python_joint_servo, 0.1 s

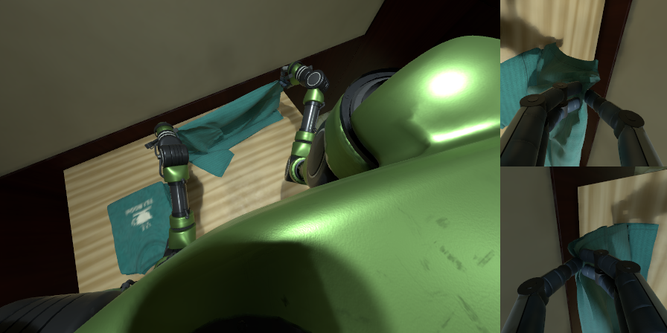R joints 44 13 103 54 -56 130, 593 -538 246, 61 -3 -79, -79 -2 -61, 0, tips 0 -10 145, 12 3 146, -12 4 147. L joints -27 0 118 -35 -48 -147, 592 51 247, 61 -3 -79, 79 1 61, 0, tips 0 8 147, 12 -10 147, -12 -9 147. Torso joints 685. Base. Camera 81 -31 865, 31 -19 -93, -52 -85 0
right.servo_j([0.772, 0.218, 1.793, 0.934, -0.986, 2.265])
right.gripper.move(0.000)
right.move_thumb(0.000, -0.010, 0.145)
right.move_index(0.012, 0.003, 0.146)
right.move_middle(-0.012, 0.004, 0.147)
left.servo_j([-0.472, -0.001, 2.067, -0.616, -0.832, -2.564])
left.gripper.move(0.000)
left.move_thumb(0.000, 0.008, 0.147)
left.move_index(0.012, -0.010, 0.147)
left.move_middle(-0.012, -0.009, 0.147)
torso.move(0.685)
base.move(0.000, 0.000, 0.000)

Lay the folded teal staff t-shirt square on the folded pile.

right.servo_j([0.789, 0.196, 1.808, 0.962, -0.987, 2.244])
right.move_thumb(0.000, 0.005, 0.137)
right.move_index(0.012, -0.008, 0.141)
right.move_middle(-0.012, -0.009, 0.141)
left.servo_j([-0.486, -0.030, 2.082, -0.649, -0.819, -2.536])
left.move_thumb(0.000, -0.011, 0.137)
left.move_index(0.012, 0.004, 0.141)
left.move_middle(-0.012, 0.006, 0.141)
